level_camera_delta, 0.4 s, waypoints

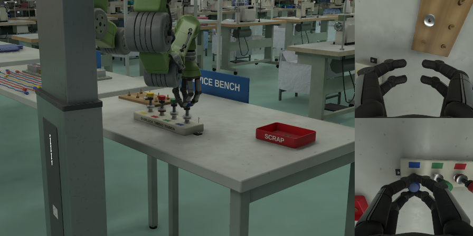R 32 392 1700, 0 100 0, -68 0 73, 0, tips 19 -4 146, 18 5 146, -18 5 145, -18 -3 146. L -72 384 2053, 0 100 0, 58 0 82, 28, tips 18 22 130, 18 -22 131, -18 -21 130, -18 22 130. Base. Camera 1313, 0 25 97, 100 0 0

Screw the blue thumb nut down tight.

R500499499500605500500t499529480i500462471m500461472r500539469 L500500500500500500501t500500500i500500500m500500499r500500500 B500500500
